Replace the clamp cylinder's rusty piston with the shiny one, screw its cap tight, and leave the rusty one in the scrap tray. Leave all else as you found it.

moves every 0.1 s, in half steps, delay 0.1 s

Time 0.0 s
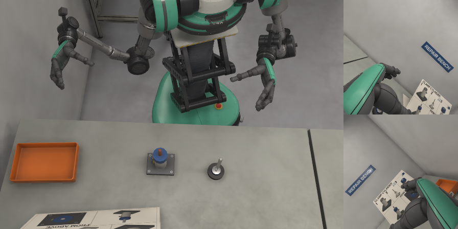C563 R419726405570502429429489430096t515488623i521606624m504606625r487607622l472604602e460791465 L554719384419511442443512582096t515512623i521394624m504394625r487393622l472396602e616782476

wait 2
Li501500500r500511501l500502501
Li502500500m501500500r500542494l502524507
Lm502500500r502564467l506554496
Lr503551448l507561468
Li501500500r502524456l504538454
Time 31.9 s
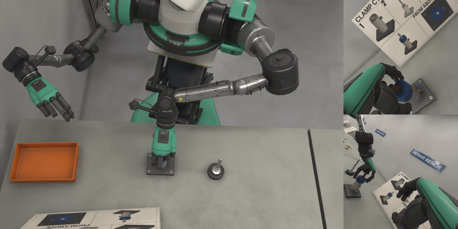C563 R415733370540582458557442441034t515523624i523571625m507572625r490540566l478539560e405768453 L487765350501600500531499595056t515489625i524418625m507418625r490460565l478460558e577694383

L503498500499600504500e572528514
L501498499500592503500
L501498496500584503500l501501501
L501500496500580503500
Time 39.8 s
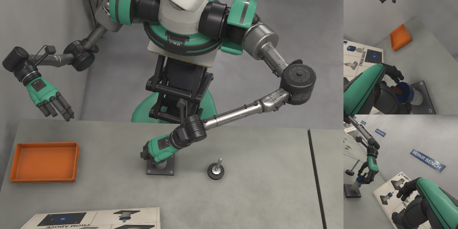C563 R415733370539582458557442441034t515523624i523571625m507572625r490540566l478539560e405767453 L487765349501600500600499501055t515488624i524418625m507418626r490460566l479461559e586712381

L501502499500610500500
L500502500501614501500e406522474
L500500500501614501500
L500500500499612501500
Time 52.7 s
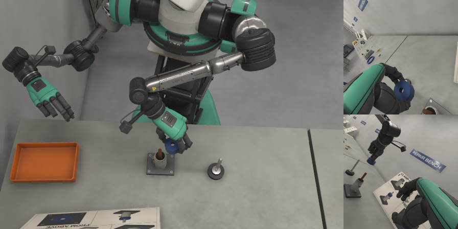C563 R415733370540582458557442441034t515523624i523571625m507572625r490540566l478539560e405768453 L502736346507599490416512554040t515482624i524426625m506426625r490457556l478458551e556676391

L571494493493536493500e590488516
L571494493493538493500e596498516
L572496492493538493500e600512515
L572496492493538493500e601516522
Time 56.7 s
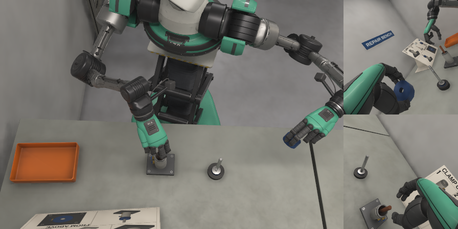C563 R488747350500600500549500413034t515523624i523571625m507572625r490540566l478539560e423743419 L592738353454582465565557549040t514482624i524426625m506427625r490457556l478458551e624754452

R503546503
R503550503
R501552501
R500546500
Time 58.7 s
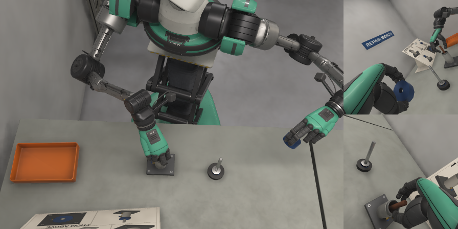C563 R488763350500600500549500413026t515527624i523568625m507568625r490540566l478539560e421751424 L591738353454582465565557549040t511481624i525426625m508425626r490457556l478458551e624754452

Rt500503500i500496500
Rt500503500i500496500m500495500
Rt500503500i500495500m500495500
Rt500503500i500495500m500495500 Lt509455482
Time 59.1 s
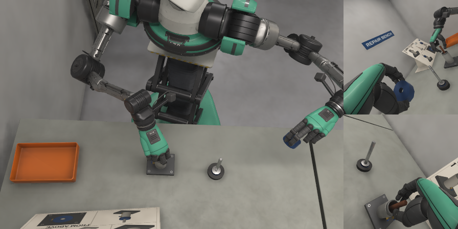C563 R488763350500600500549500413017t515531624i523563625m507562625r490540566l478539560e421751424 L591738353454582465565557550040t512481624i524426625m506426626r490457556l478458551e624754452

Rt500504500i500495500m500495500
Rt500504500i500495500m500495500
Rt500504500i500495500m500495500
Rt499504500i500495500m500495500
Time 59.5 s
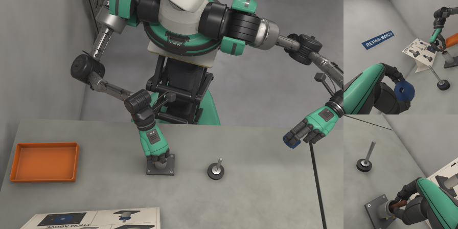C563 R488763350500600500549500413007t516534624i524557626m507556625r490540566l478539560e421751424 L591738353454582465565557549040t515482624i524426625m506427626r490457556l478458551e624754452

Rt499499500i500498500m500497500
Rt500504499i500498499m500499499
Rt501509497i499497498m499497498r500500497l500500498
Rl501500497
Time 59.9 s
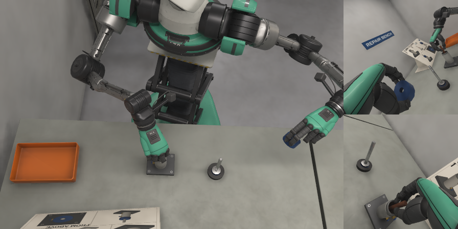C563 R488763350500600500549500413005t515535624i524555625m506555625r490540566l478539559e421751424 L591738353454582465565557549040t515482624i524426625m506427626r490457556l478458551e624754452

Rt501509497i499496499m499496498r500500497
Rt501508498r500500497l501501497
Ri499495499r500500497
Ri499494498r500500497l500500498
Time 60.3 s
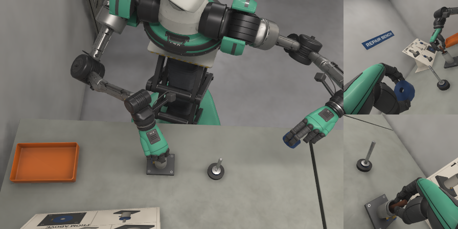C563 R488763350500600500549500413003t515536624i524556626m506554625r490540561l479540555e421751424 L591738353454582465565557549040t515482624i524426625m506427626r490457556l478458551e624754452

Rr500500497l500500498
R500492500t501509497l500500498
R500476500r500501497l500501498
R500458500t501510497l500501498
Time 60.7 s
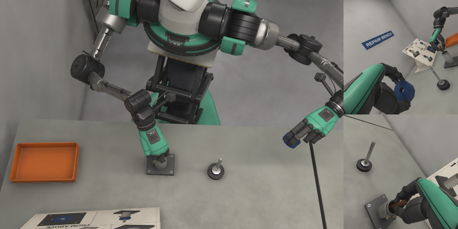C563 R488762350500600500549500413003t515537624i524555626m506554625r490540558l479540553e421750423 L591738352454582465565557550040t515482624i524426625m506427626r490457556l478458551e624754452

R501442501i498494497m500496498
R501432501i498493497r500501499l500501499
R500426503t501511496l500501499
R500428503r499502499e503454483
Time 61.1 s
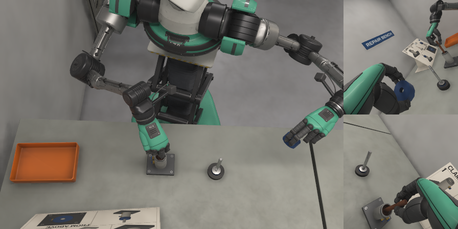C563 R488749350500600500549500413002t515537624i524555625m506553624r490541557l478542551e423743420 L591738353454582465565557549040t515482624i524426625m506427626r490457556l478458551e624754452

R501436501e495446486
R500452500e492454491 Lt505455482
R499476501e494478497
Re499494501 L499498501
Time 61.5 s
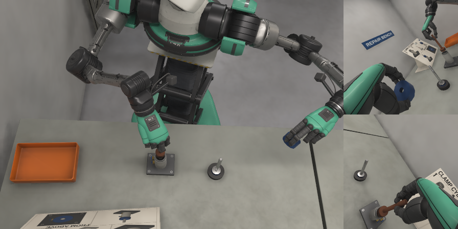C563 R488739350500600500549500413002t515537624i524555625m506553624r490543556l478542551e422735418 L591738353454582465565557550040t515482624i524426625m506427626r490457556l478458551e624754452

hold
hold
R473500501500504500500
R442498503500508500500
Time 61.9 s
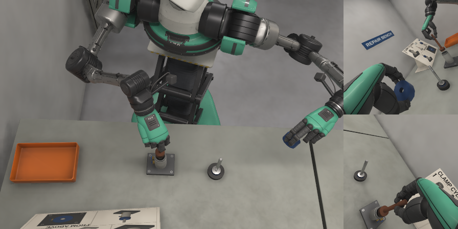C563 R487739350500600500548500412002t515537624i524555625m506553625r490543556l478542551e421735419 L591738353454582465565557549040t515482624i524426625m506427626r490457556l478458551e624754452

R414498505500512500500
R398498506500516500500
R391498505500518500500
R391498505500516500500
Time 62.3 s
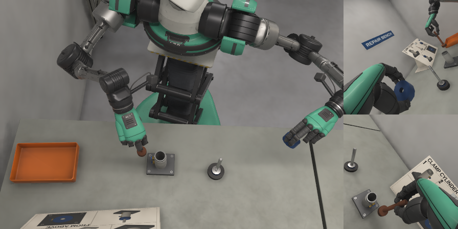C563 R467739351500600500538500407002t515537624i524555625m506553625r490543556l478542551e410737426 L591738353454582465565557549040t515482624i524426625m506427626r490457556l478458551e624754452

R392496506500516500500
R391498508500518500500
R390498506500518500500
R390498506501516501500e460494542
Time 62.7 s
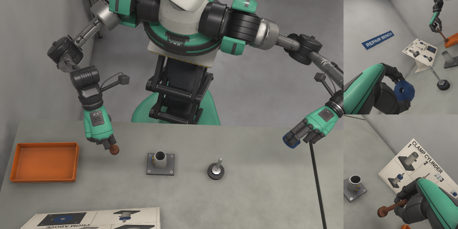C563 R444739352500600499526499404002t515537624i524555625m506553624r490543556l478542551e401739435 L591738353454582465565557549040t515482624i524426625m506427626r490457556l478458551e624754452

R391496505501516501500t501510497i498492497m500497499e464490540
R392496506500518500500
R392498506500518500500
R391498508500516500500
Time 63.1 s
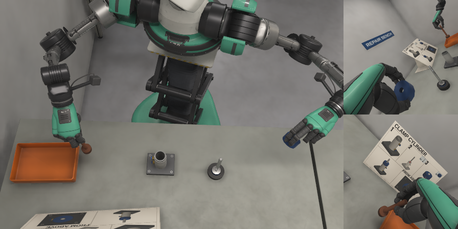C563 R421739353500600500514500401002t515537624i524555625m506553625r490543556l478542551e394737443 L591738353454582465565557549040t515482624i524426625m506427626r490457556l478458551e624754452

R391496505500516500500
R391498505500518500500
R392498506501518501500
R391498508500518503500
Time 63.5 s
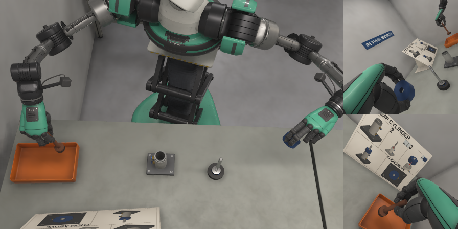C563 R398739354501600500502500400002t515537624i524555625m506553625r490543556l478542551e390735448 L591738353454582465565557549040t515482624i524426625m506427626r490457556l478458551e624754452

R392498506499518501500
R395504506500518500500
R405526505500518500500
R422548506499520501500
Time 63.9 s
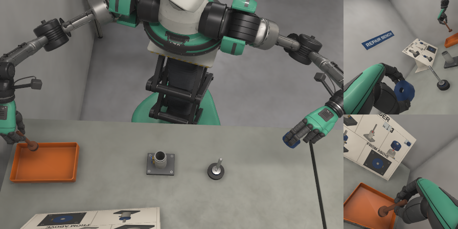C563 R376741355501600500489500401002t515537624i524555625m506553625r490543556l478542551e389734451 L591738353454582465565557549040t515482624i524426625m506427626r490457556l478458551e624754452

R452560502499518501500
R479554501499512501500e493516521
R496532501
hold
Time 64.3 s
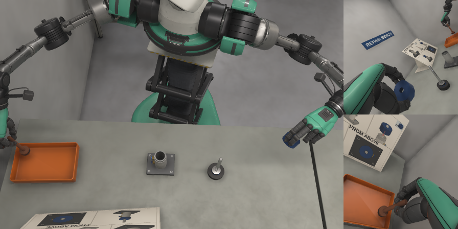C563 R369753355500600500480500402002t515537624i524555625m506553625r490543556l478542551e387737455 L591738353454582465565557550040t515482624i524426625m506427626r490457556l478458551e624754452

R503498500500502500500
hold
hold
R499516501
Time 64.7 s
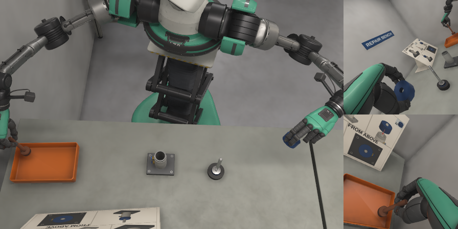C563 R370753355500600500479500402002t515537624i524555625m506553625r490543556l478542551e387737455 L591738353454582465565557549040t515482624i524426625m506427626r490457556l478458551e624754452

R500534500
R500544500
R500542500
R500536500
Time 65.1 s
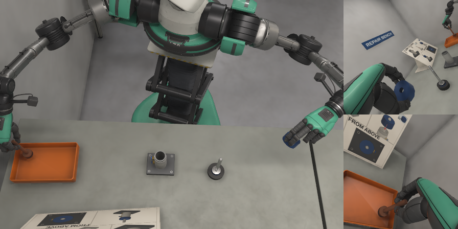C563 R369761355500600500479500402002t515537624i524555625m506553625r490543556l478542551e387740457 L591738353454582465565557550040t515482624i524426625m506427626r490457556l478458551e624754452

R501528501
R501518501
R501510501
R509502497501500504500
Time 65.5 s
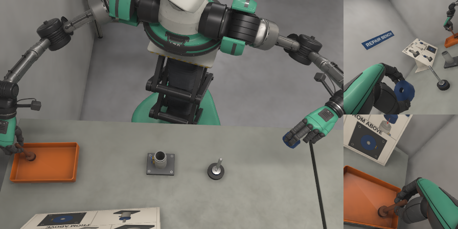C563 R370766355500600500479500402002t515537624i524555625m506553625r490543556l478542551e388742458 L591738353454582465565557550040t515482624i524426625m506427626r490457556l478458551e624754452

R518496496501500507500
R530496494503500511500 Lt504455482
R535496494503500514500
R540498492503500514500
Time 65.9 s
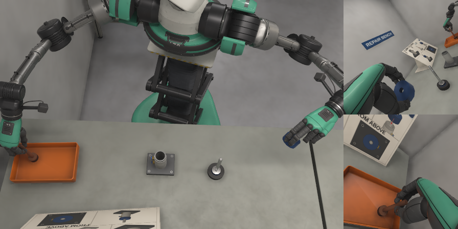C563 R375766354493600502479500402002t515537624i524555625m506553625r490543556l478542551e388743457 L591738353454582465565557550040t513482624i524426625m506426626r490457556l478458551e624754452

R540500492503500514500
R541504491504500516500
R541508491504500516500
R541514491504500516500
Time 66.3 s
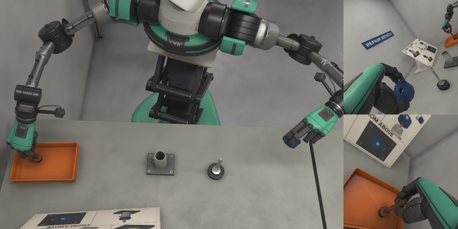C563 R383766352482598504479500402002t515537624i524555625m506553625r490543556l478542551e389744454 L591738353454582465565557549040t513482624i524426625m506426626r490457556l478458551e624754452

R537520492504500516500
R537526492504500516500
R533532494504500516500 Lt507455483
R530536494505500514500
